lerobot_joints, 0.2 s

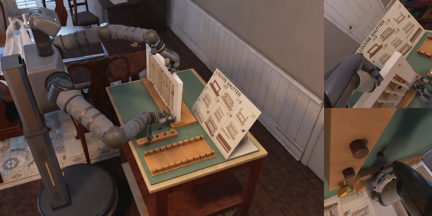R joints 60 62 -92 106 4 -19 -47, 600 -243 64, 99 -5 -14, -6 77 -64, 21, tips 15 29 124, 23 64 125, 6 65 125, -10 40 63, -21 38 57. L joints 103 -11 -86 50 75 -70 41, 628 -176 318, 1 -1 -100, -91 41 -2, 0, tips 9 -44 123, 18 -46 124, 6 -44 67, -10 -41 59, -22 -40 54. Torso joints 733. Base. Camera 48 -1435 1191, 30 72 -63, 92 -39 -1
{"right_j1.pos": 60.4, "right_j2.pos": 61.7, "right_j3.pos": -92.4, "right_j4.pos": 105.9, "right_j5.pos": 3.6, "right_j6.pos": -18.9, "right_j7.pos": -46.5, "right_grip.pos": 22, "right_thumb_x.pos": 15.2, "right_thumb_y.pos": 28.6, "right_thumb_z.pos": 124.1, "right_index_x.pos": 23.1, "right_index_y.pos": 64.1, "right_index_z.pos": 124.7, "right_middle_x.pos": 6.0, "right_middle_y.pos": 65.1, "right_middle_z.pos": 124.9, "right_ring_x.pos": -9.8, "right_ring_y.pos": 39.6, "right_ring_z.pos": 62.7, "right_little_x.pos": -21.0, "right_little_y.pos": 38.3, "right_little_z.pos": 57.0, "left_j1.pos": 102.8, "left_j2.pos": -10.8, "left_j3.pos": -85.8, "left_j4.pos": 50.3, "left_j5.pos": 75.0, "left_j6.pos": -69.6, "left_j7.pos": 40.7, "left_grip.pos": 0, "left_thumb_x.pos": 8.6, "left_thumb_y.pos": -44.1, "left_thumb_z.pos": 122.5, "left_index_x.pos": 17.9, "left_index_y.pos": -45.9, "left_index_z.pos": 123.9, "left_middle_x.pos": 6.3, "left_middle_y.pos": -44.2, "left_middle_z.pos": 66.9, "left_ring_x.pos": -9.9, "left_ring_y.pos": -41.5, "left_ring_z.pos": 59.4, "left_little_x.pos": -21.7, "left_little_y.pos": -40.5, "left_little_z.pos": 53.6, "t1.pos": 732.6, "forward.pos": 0.0, "left.pos": 0.0, "turn_left.pos": 0.0}

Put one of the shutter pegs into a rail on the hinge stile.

{"right_j1.pos": 59.1, "right_j2.pos": 62.5, "right_j3.pos": -91.8, "right_j4.pos": 107.4, "right_j5.pos": 2.7, "right_j6.pos": -19.7, "right_j7.pos": -46.1, "right_grip.pos": 25, "right_thumb_x.pos": 15.0, "right_thumb_y.pos": 28.7, "right_thumb_z.pos": 124.3, "right_index_x.pos": 23.5, "right_index_y.pos": 70.2, "right_index_z.pos": 125.7, "right_middle_x.pos": 6.0, "right_middle_y.pos": 65.7, "right_middle_z.pos": 125.0, "right_ring_x.pos": -10.0, "right_ring_y.pos": 40.4, "right_ring_z.pos": 65.6, "right_little_x.pos": -21.2, "right_little_y.pos": 38.5, "right_little_z.pos": 58.4, "left_j1.pos": 101.5, "left_j2.pos": -11.3, "left_j3.pos": -86.6, "left_j4.pos": 49.1, "left_j5.pos": 74.9, "left_j6.pos": -69.1, "left_j7.pos": 40.0, "left_grip.pos": 0, "left_thumb_x.pos": 16.5, "left_thumb_y.pos": -56.5, "left_thumb_z.pos": 118.1, "left_index_x.pos": 19.9, "left_index_y.pos": -33.9, "left_index_z.pos": 118.4, "left_middle_x.pos": 6.2, "left_middle_y.pos": -44.3, "left_middle_z.pos": 68.2, "left_ring_x.pos": -9.9, "left_ring_y.pos": -41.2, "left_ring_z.pos": 60.6, "left_little_x.pos": -21.0, "left_little_y.pos": -40.1, "left_little_z.pos": 54.9, "t1.pos": 731.5, "forward.pos": 0.0, "left.pos": 0.0, "turn_left.pos": 0.0}
